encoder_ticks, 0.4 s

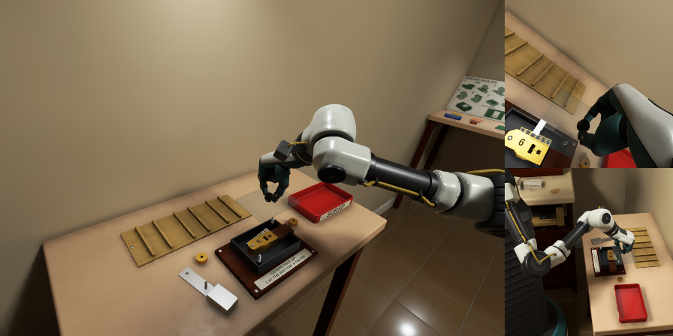R joints -6 48 117 21 -75 48, 424 -437 976, 2 -1 -100, 89 -45 3, 6, tips 15 32 124, 15 62 125, 7 45 63, -10 42 57, -22 41 51. Torso joints 429. Base. Camera 286 60 1313, 31 -82 -47, -91 -40 9
1977,2596,3383,2286,1193,2591,6,15,32,124,15,62,125,7,45,63,-10,42,57,-22,41,51,429,0,0,2048

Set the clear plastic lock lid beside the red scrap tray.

2077,2638,3143,2396,1327,2453,0,16,39,122,16,53,122,7,45,63,-11,42,56,-22,42,50,429,0,0,2048
